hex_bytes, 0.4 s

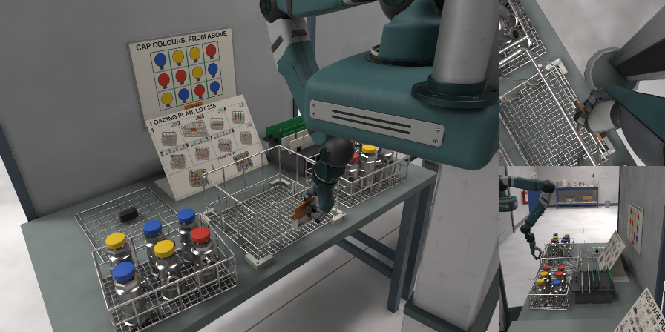R 111 563 843, -62 53 58, 48 84 -25, 0, tips 30 61 113, 23 65 92, 5 65 99. Base. Camera 1443, -3 46 89, 100 6 0

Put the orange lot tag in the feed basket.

800800800800800800F9E7D56F58A38028047F0800800800800800800
